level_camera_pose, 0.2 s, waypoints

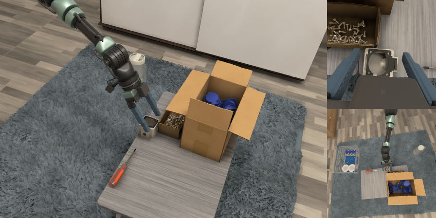R 32 811 852, 50 84 -21, -39 0 -92, 74. Camera 1122, 6 66 75, 100 -9 0
R508703463550584479461500408074

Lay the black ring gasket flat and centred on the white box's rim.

R508702463
